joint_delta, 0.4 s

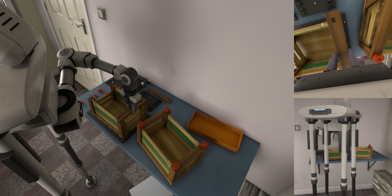R joints -90 101 80 138 76 88 -79, 539 103 162, 0 0 -100, 50 -87 0, 31. Torso joints 620. Base. Camera 406 -526 873, 24 67 -70, 95 -33 1

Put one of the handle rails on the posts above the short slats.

R505498510500509495496470 B500500500
